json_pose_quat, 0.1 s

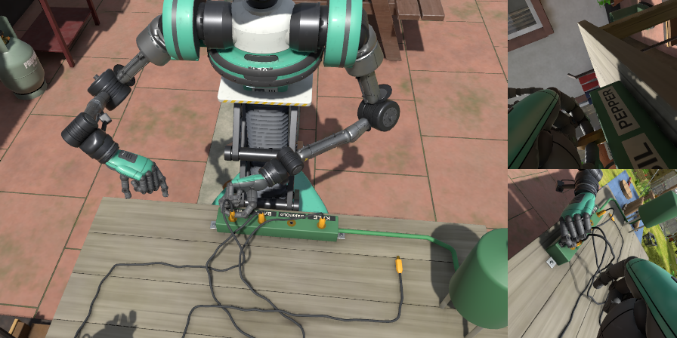R 478 -257 179, 28 7 -96, -11 99 4, 54, tips 15 0 124, 15 94 125, 6 44 74, -10 40 66, -21 39 60. L 459 -54 62, 90 -24 -35, 25 97 -2, 1, tips 16 -36 106, 18 -60 108, 7 -45 63, -10 -43 56, -22 -42 51. Base. Camera 1066 112 1035, -62 -10 -78, -11 99 -4
{"right": {"position": [0.478, -0.257, 0.179], "rotation": [0.146, -0.050, 0.988, 0.029], "gripper": 0.054, "thumb": [0.015, 0.000, 0.124], "index": [0.015, 0.094, 0.125], "middle": [0.006, 0.044, 0.074], "ring": [-0.010, 0.040, 0.066], "little": [-0.021, 0.039, 0.060]}, "left": {"position": [0.459, -0.054, 0.062], "rotation": [0.563, 0.099, 0.816, -0.079], "gripper": 0.001, "thumb": [0.016, -0.036, 0.106], "index": [0.018, -0.060, 0.108], "middle": [0.007, -0.045, 0.063], "ring": [-0.010, -0.043, 0.056], "little": [-0.022, -0.042, 0.051]}, "base": [0.000, 0.000, 0.000]}

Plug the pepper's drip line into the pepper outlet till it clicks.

{"right": {"position": [0.480, -0.259, 0.178], "rotation": [0.145, -0.049, 0.988, 0.028], "gripper": 0.055, "thumb": [0.015, -0.001, 0.125], "middle": [0.006, 0.044, 0.075], "little": [-0.021, 0.039, 0.059]}, "left": {"position": [0.458, -0.050, 0.050], "rotation": [0.559, 0.103, 0.819, -0.076], "gripper": 0.000, "thumb": [0.021, -0.062, 0.086], "index": [0.025, -0.030, 0.085], "ring": [-0.010, -0.043, 0.055]}}
